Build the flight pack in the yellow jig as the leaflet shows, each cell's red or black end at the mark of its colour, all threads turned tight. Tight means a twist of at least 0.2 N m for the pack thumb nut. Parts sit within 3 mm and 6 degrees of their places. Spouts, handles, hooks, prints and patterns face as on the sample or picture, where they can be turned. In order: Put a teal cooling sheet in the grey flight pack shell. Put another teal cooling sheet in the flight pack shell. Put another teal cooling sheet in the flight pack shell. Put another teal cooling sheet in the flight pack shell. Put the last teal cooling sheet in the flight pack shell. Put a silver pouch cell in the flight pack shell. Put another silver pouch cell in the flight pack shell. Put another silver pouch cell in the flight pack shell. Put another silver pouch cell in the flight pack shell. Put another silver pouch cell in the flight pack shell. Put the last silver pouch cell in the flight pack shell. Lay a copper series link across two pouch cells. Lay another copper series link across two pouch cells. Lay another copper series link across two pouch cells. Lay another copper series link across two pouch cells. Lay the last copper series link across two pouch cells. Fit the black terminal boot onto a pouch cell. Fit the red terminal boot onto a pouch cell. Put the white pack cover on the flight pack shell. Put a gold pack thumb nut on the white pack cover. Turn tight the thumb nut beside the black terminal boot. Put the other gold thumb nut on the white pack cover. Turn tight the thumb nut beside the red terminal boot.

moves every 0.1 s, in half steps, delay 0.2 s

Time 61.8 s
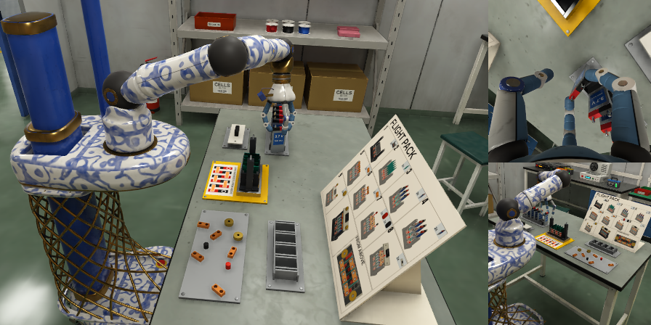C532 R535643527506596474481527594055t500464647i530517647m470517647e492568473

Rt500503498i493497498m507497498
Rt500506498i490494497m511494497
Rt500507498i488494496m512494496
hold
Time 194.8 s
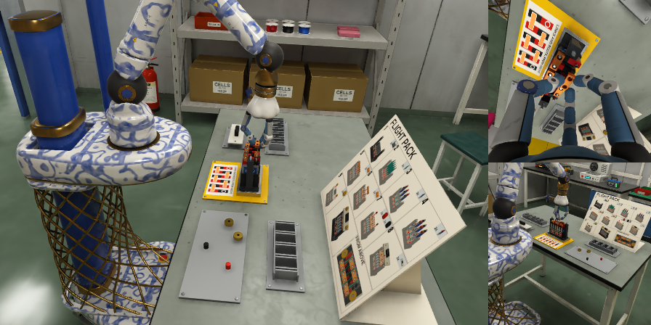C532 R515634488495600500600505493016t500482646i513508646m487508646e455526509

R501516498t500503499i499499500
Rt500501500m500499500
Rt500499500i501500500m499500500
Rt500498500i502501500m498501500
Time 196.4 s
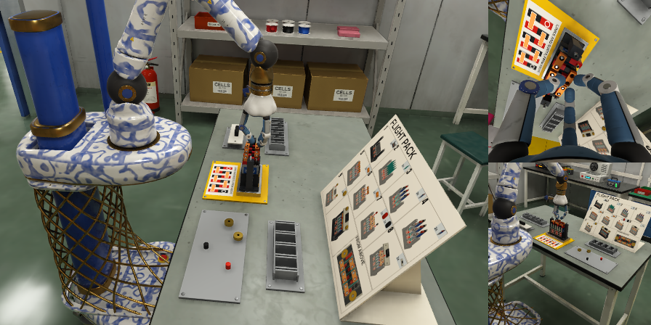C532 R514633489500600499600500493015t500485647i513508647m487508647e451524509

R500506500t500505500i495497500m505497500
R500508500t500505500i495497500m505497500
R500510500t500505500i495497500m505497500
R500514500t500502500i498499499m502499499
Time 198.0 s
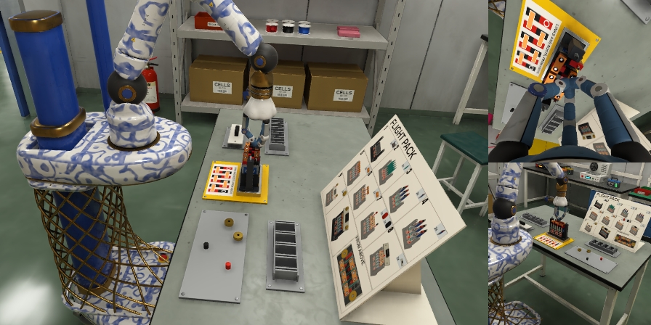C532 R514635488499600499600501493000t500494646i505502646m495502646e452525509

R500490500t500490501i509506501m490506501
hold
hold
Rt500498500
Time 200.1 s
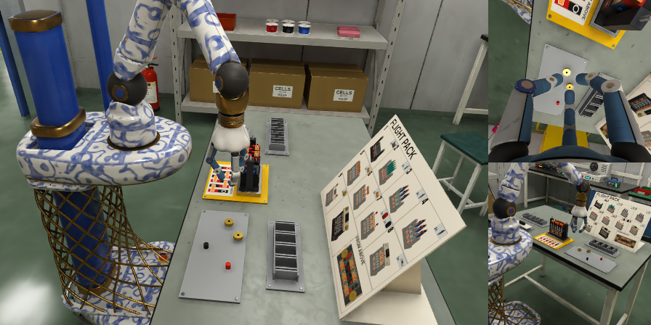C532 R494635440500600501597500477024t500480647i517510647m482510647e454526493

R465552418498508499500
R468558429498506499500e530542443
R473560442498506499500e528542449
R484550463
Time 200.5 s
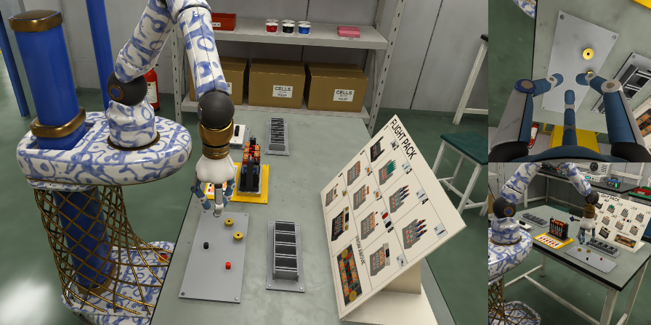C532 R487645422499600501596501471024t500480647i517510647m482510647e462534480

R492536483
R499520494
hold
R500500500500502500500
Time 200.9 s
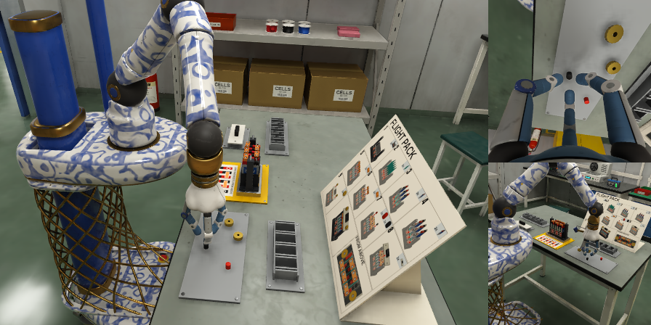C532 R483656413500600501595501468024t500480647i517510647m482510647e466541472

hold
hold
R499504497
R499512497
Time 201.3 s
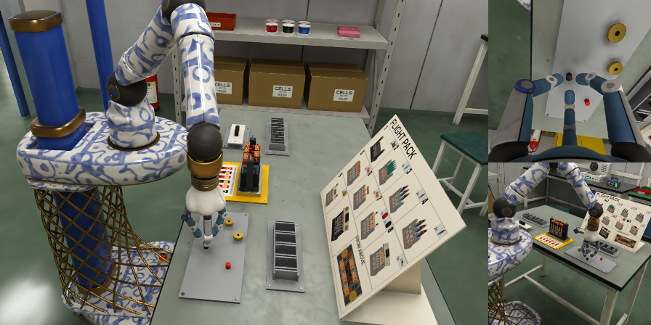C532 R483657413500600500595501467024t500480647i517510647m482510647e467541471

R499522497
R500528500
R500524500
R500516500
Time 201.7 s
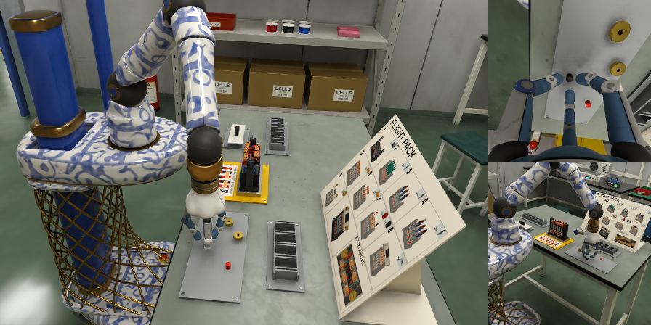C532 R483659412499600500595501467024t500480647i517510647m482510647e467543470

hold
hold
Rt500503500i497499500m503498500
Rt500505500i495497500m505497500
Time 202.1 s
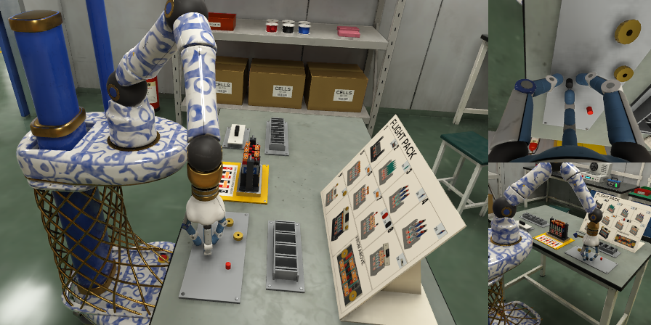C532 R483663412500600500595501468024t500480647i517510647m482510647e469544468

R500500500t500505500
Rt500505500i495497500m505497500
Rt500505500i495497500m505497500
Rt500505500i495497500m505497500
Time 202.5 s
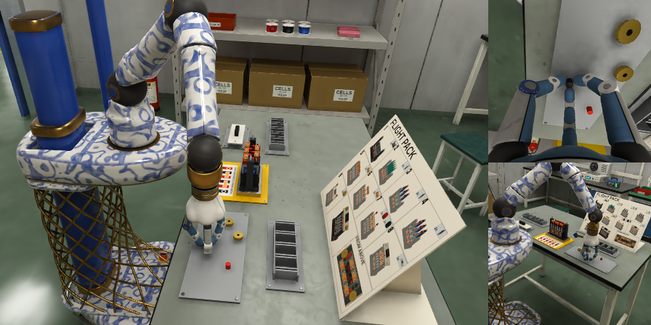C532 R483663412500600500595501468015t500484647i513508647m486508647e468544468

Rt500505500i495497500m506497500
Rt500503498i495497497m505497497
Rt500504497i494497496m506497496
R500496500
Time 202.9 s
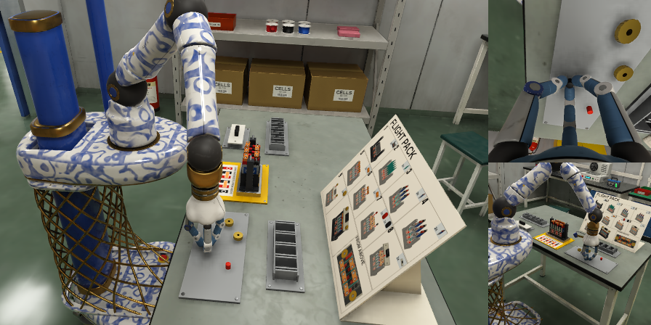C532 R483663412500600500595500467009t500488648i511506648m489506648e468544469

R500488500
R500478500i495497497m505497497
R500472500
R500480500
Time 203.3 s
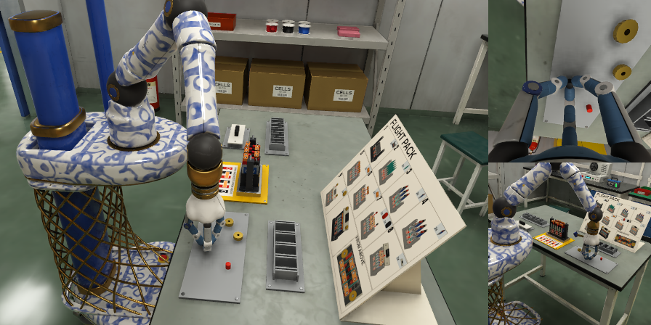C532 R483661412500600500595500468008t500488646i510506647m490506647e468544469

hold
hold
R505486510
R511470524500502500500
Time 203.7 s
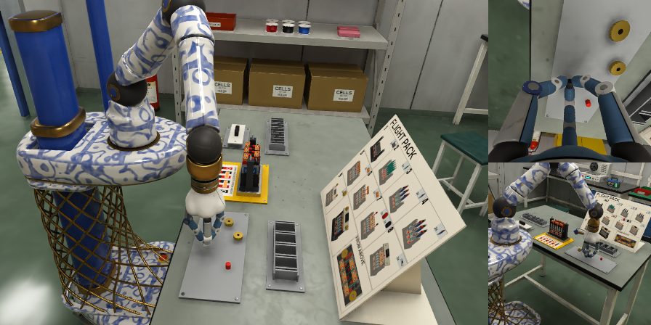C532 R483658412500600500595500467008t500488646i510506647m490506647e467542470

R520456542500504500500
R529448557500506500500
R536442569499506502500
R538442577500506500500
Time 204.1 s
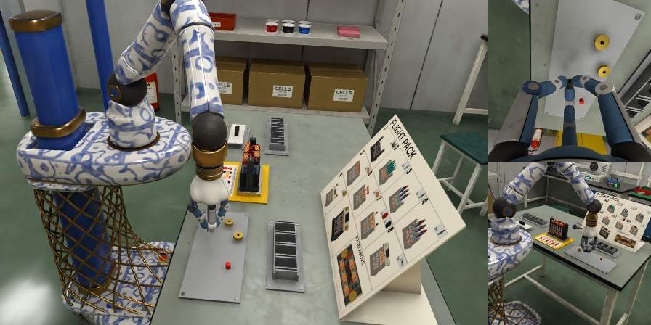C532 R486652419500600500594500466008t500488646i510506647m490506647e465538476

R539446578502506501500
R538448580502506501500
R540448581502508501500
R541452584500508500500
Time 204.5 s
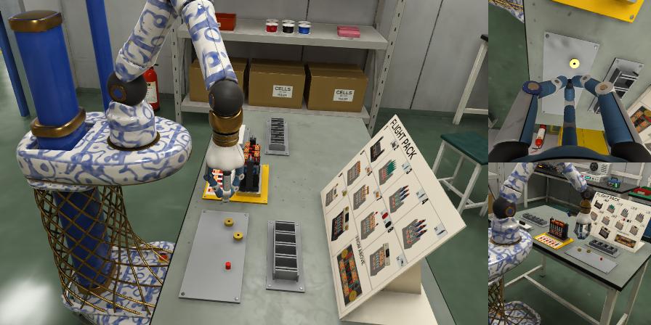C532 R494640435499600500592500461008t500488646i510506647m490506647e460530489

R542456582500508500500
R544460586502508501500
R545468589503508499500e484492535
R545480589503508499500
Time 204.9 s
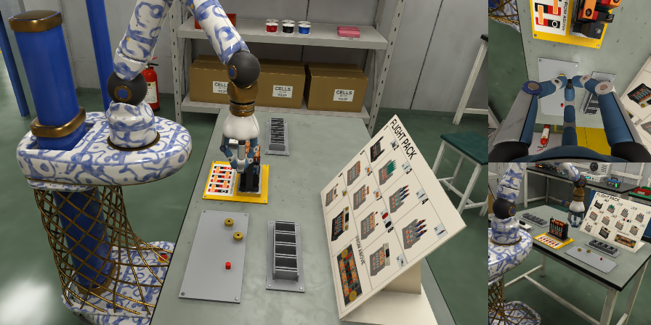C532 R502630452499600499590500456008t500488646i510506647m490506647e453525499

R538504580500506500500
R531526566500506500500
R520536539
R508532517
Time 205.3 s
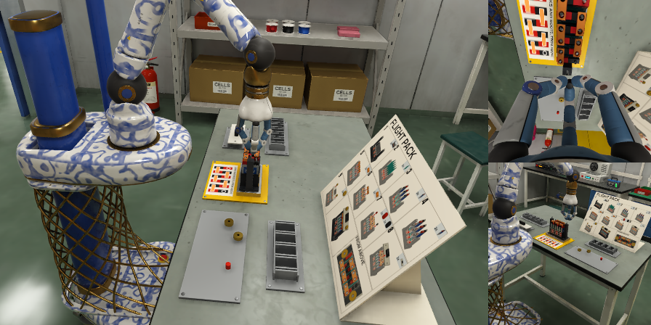C532 R511628470499600499587500451008t500488646i510506647m490506647e451524506

R501520503
hold
R500500500
hold
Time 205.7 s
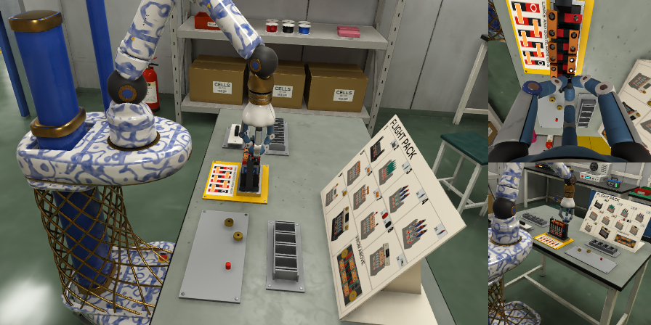C532 R512634473499600500587500450008t500488646i510506647m490506647e455526508

R500500500
R500502500
R501506498
R501510498
R500512500
R499512502
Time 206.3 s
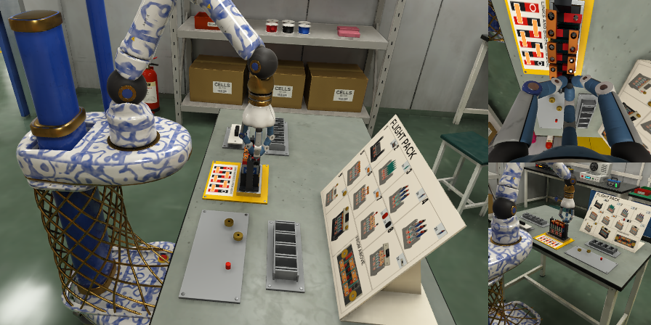C532 R513634473499600500587500450008t500488646i510506647m490506647e455526508

R500512500t500502499i496497498m504498498
R500510500t500501500i499499500m501499500
Rt500499500i500501500m499500500
Rt500499500i501501500m498501500
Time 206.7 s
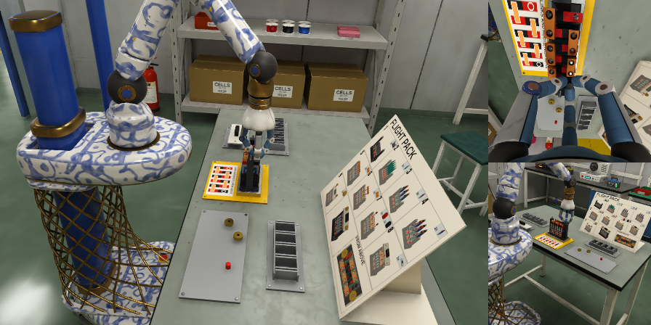C532 R513637473500600500587500451008t500488646i511506647m490506646e457527508

Rt500498500i502501500m498501500
Rt500497500i503501500m497501500
R500500500500502500500t500496500i504502500m496502500
Rt500498500i504502500
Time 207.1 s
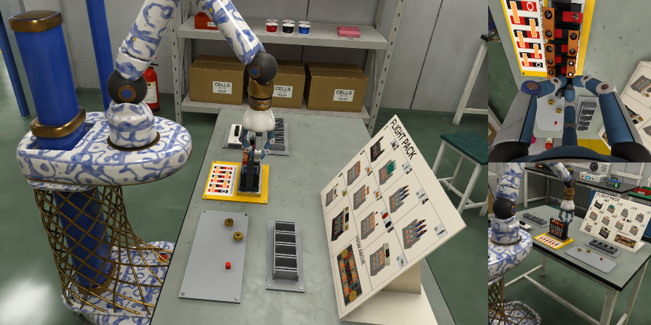C532 R513637473500600500587500451011t500486647i512507647m488507647e457527508

Rm496501500
Ri501500500
Rm499500500
hold
Rm500499501
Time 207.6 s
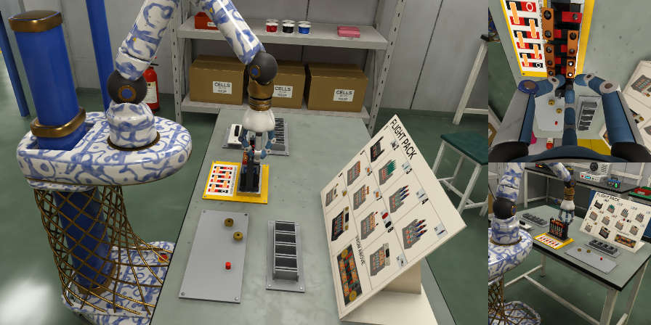C532 R513637473500600500586500450018t500483647i515508647m485509647e457527508

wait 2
R500480500m500499500
R500464500t500503500i497499500m503498500
R500470500t500505500i495498500m506497499
R501488498t500505500
Rt500505500i495497500m506497500
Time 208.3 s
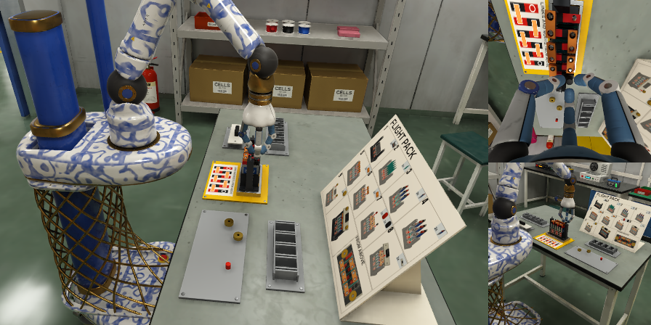C532 R513633473500600500586500450016t500484647i514508647m486508647e455526508

R500498500t500505500i495497500m504497500
Rt500505500m504497500
Rt500505500i495497500m505497500
Rt500502499i498499499m502499499
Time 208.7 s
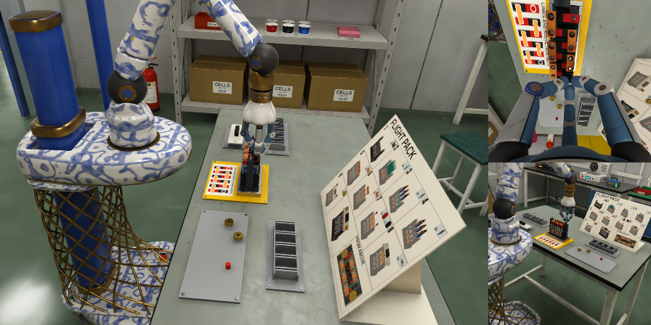C532 R513632473500600500586500450003t500491647i509505647m492504647e454526508

Rt500504498i494497497m506497497
Rt500505497i494496496m507496496
R500502500t500505498
hold
R500504500
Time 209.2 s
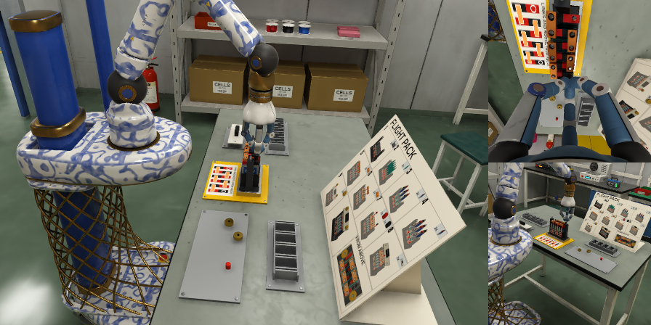C532 R513632473500600500586500450000t500493647i507504647m494504647e454526508

R500506500i494497497
R500510500
R500516500
R498522499
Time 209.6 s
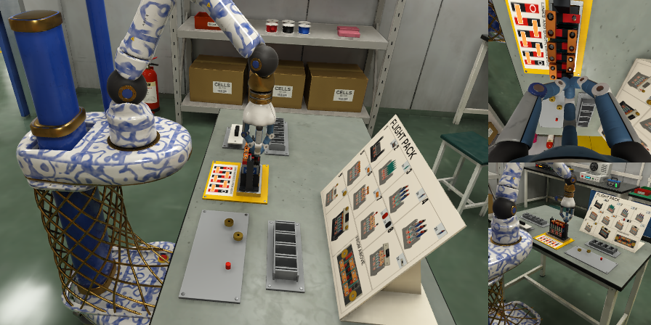C532 R513633473500600500586500450000t500493647i507504647m494504647e455526508

R500520500t500508496i490494494m510494494
R500514500t500509495i489493493m512493493
R500512500t500510495i488493493m512493493
Rt500510495i487492492m513492492
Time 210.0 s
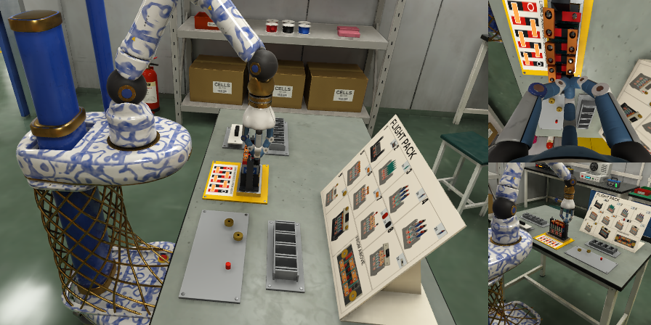C532 R513635473500600500586500450000t500493647i507504647m494503647e456527508

Rt500511494i485492491m514492491
R499510502t500512494i484491490m516491490
R499500502t500513493m517491489
R499490502i483491489
R500484500t500507495i489494492m511494492
R500480500t500497498i500500497m499500497
R500484500t500490500i508505500m491505500
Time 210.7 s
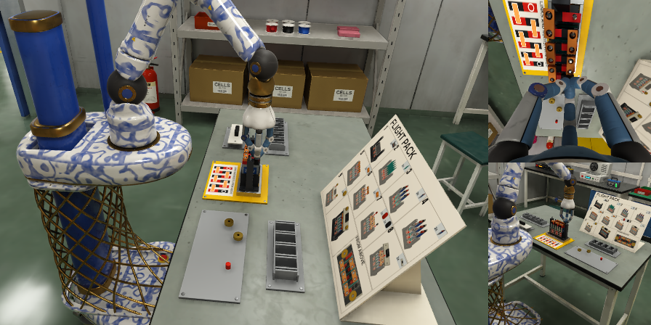C532 R513635473499600500586500450000t500494646i506504647m494504647e456527508

R500488500t500490501i509505501
Rm492505501
R500498500
Rm498501500
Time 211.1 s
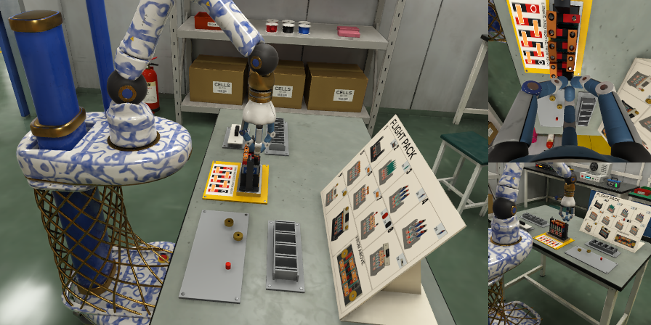C532 R513632473500600500586500450010t500486646i511507646m489506646e454526508

hold
R499498497t500497500i502501500m498501501
R497490486500498500500i503502500
R493482467m498501500
R487486439502496501500
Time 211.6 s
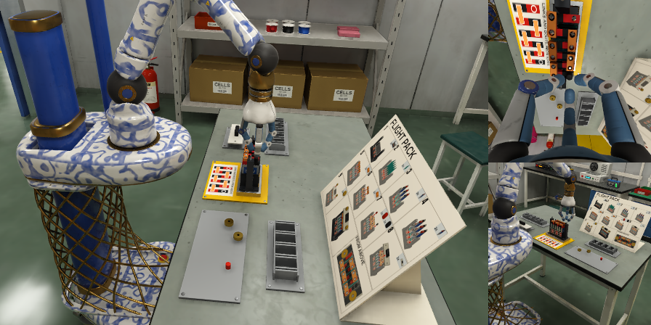C532 R513631473500600500586500450019t500482647i515509647m485509646e454526508

R483496412500494500500
R479508398500492500500
R476514394500492500500e536518464
R476520394500492500500
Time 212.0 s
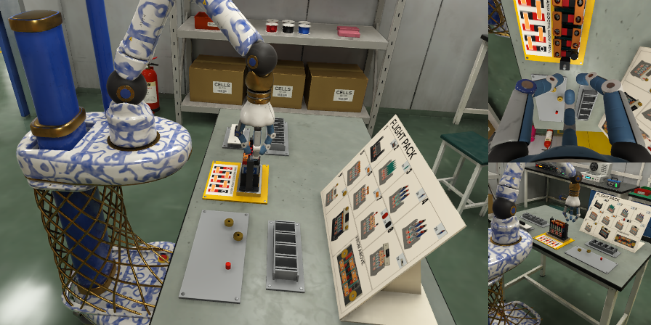C532 R511629464499600500588501452024t500480647i518510647m483510647e455526504

R478524395498492499500
R478530395498492499500
R478532395498492499500
R479536398500492500500
